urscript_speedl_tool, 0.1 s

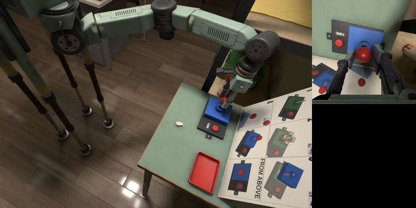R 321 509 411, 0 100 -1, 26 1 97, 42. Base. Camera 617, 7 80 59, 100 -8 0

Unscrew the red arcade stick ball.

speedl(in_tool([0.000, 0.000, 0.000, 0.00, 0.00, -0.47]), a=5)
rq_move(251)
set_base([0.000, 0.000, 0.00])
